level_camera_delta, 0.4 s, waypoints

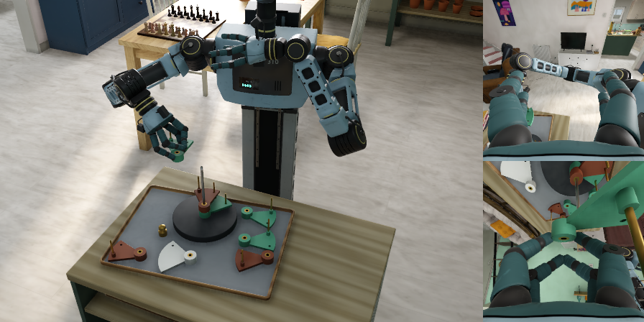R -177 811 1161, 59 71 -38, 54 0 84, 26, tips 19 -20 130, 19 21 131, -19 5 125, -19 -5 125. L -65 610 1360, -97 13 23, 23 2 97, 112, tips 19 66 131, 19 -66 131, -19 -66 131, -19 66 131. Base. Camera 1889, -1 59 81, 100 1 0

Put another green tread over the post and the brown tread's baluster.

R561506505500442500485t500532484i500453466m500473479r500528479 L501500500500500500500
